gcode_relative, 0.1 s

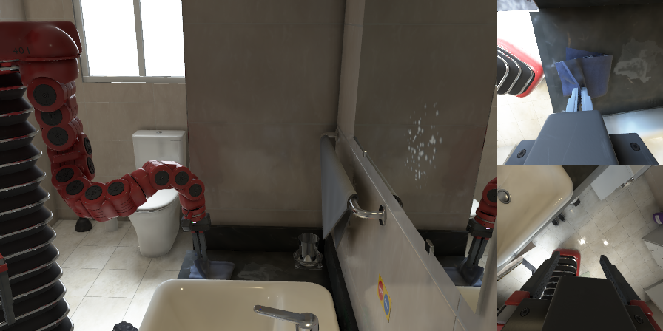R 654 -169 1169, 0 0 -100, 0 -100 0, 80. L 395 444 926, 8 8 -99, 70 70 12, 4. Camera 1330 -220 1626, -70 64 -33, 67 74 0

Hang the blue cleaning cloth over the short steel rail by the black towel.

T2 G91 G1 X0.0 Y0.0 Z0.0 A0.0 B0.0 C0.0 S0.0
